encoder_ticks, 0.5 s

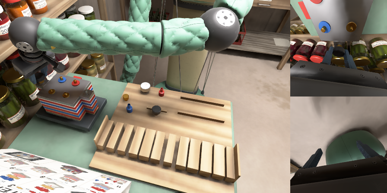R joints 23 -4 126 28 105 47 9, 267 -297 198, -36 34 -87, -87 -46 18, 110. L joints 68 -5 -76 65 78 -74 -37, 790 -373 995, -10 -41 -90, 98 -20 -1, 34. Torso joints 817. Base. Camera 1115 158 1441, -62 -25 -74, -37 93 -1
2309,2005,3476,2361,3242,2588,2147,110,2816,1989,1186,2785,2935,1206,1628,34,817,0,0,2048

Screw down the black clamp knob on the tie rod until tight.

2312,2002,3478,2370,3244,2587,2142,110,2844,1924,1190,2638,3040,1074,1165,30,816,0,0,2049
